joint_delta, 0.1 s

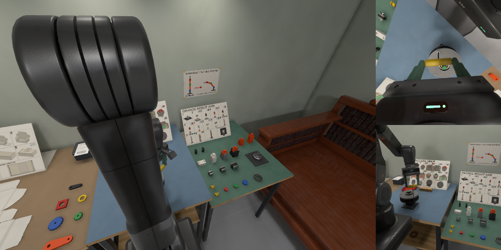R joints -4 11 119 0 50 -38, 343 -46 200, 0 0 -100, -67 74 0, 71. Torso joints 482. Base. Camera -87 -30 740, 77 -27 -58, -33 -94 0

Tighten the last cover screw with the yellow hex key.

R499500501499500562490 B500500500
